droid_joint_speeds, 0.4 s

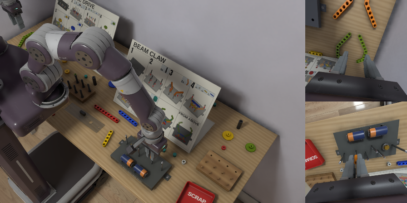R joints 75 27 36 86 0 31 -74, 165 -573 92, 0 0 -100, 1 100 0, 10. L joints 43 13 32 111 0 24 -44, 289 403 133, 0 0 -100, 0 100 0, 45. Torso joints 644. Base. Camera -232 -898 1029, 49 40 -78, 63 -77 0

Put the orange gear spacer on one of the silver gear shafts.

[0.00, 0.06, 0.02, -0.03, 0.00, -0.05, 0.00, 1.00, 0.00, 0.00, 0.00, 0.00, 0.00, 0.00, 0.00, 0.52, 0.000, 0.000, 0.000, 0.000]
